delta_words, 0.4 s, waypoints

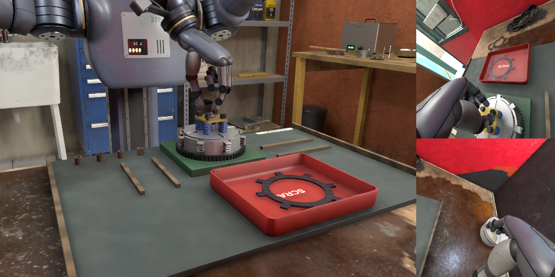R -341 -29 506, 0 100 0, 1 0 -100, 96, tips 15 -12 123, 21 106 124, 4 106 125, -13 107 122, -28 104 102. L 3 143 648, 0 100 -1, -93 0 37, 6, tips 15 -32 125, 15 -61 126, 6 -44 74, -10 -40 66, -22 -39 60. Camera 268, 1 31 95, 100 -2 0

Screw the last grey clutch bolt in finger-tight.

R right 0 L down 4 near 1 ccw 24 open 1i500499500m500500500r500500500l500500500
